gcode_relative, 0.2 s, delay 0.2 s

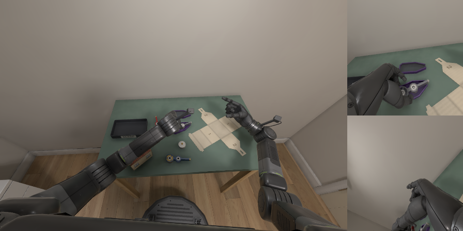R 529 -222 978, 2 95 31, 100 -1 -2, 72, tips 15 -12 123, 15 106 124, 6 44 74, -10 40 66, -21 40 59. L 511 -1 849, 18 -38 -91, -90 -43 0, 26, tips 15 -18 124, 15 -73 126, 6 -44 74, -10 -40 66, -21 -39 59. Base. Head 3 50. Camera 70 3 1452, 63 4 -77, 6 -100 0

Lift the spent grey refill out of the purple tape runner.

T1 G91 G1 X0.0 Y0.0 Z0.0 A0.0 B0.0 C0.0 S71.8
T2 G91 G1 X-0.5 Y-0.3 Z-4.6 A-0.4 B-0.2 C0.8 S15.7
T2 M100 (thumb) 0.1 -1.9 0.4
T2 M100 (index) 0.1 3.1 0.4
